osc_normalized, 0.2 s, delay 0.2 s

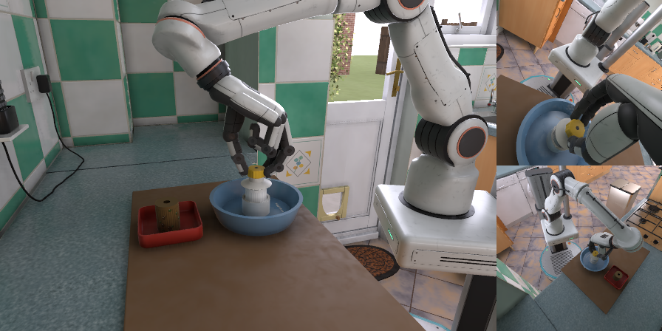R 499 181 128, 0 -1 -100, -97 -22 0, 27, tips 19 42 176, 33 90 177, 9 91 177, -14 61 80, -31 60 72. Base. Camera 417 819 375, 14 -92 -36, -99 -15 0

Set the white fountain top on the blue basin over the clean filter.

[-0.005, 0.003, 0.004, -0.005, 0.003, 0.403, 0.51, -0.003, -0.020, 0.001, 0.000, 0.011, 0.001, -0.001, 0.017, 0.001, 0.000, 0.000, 0.000, 0.000, 0.000, 0.000, 0.000, 0.000, 0.000]
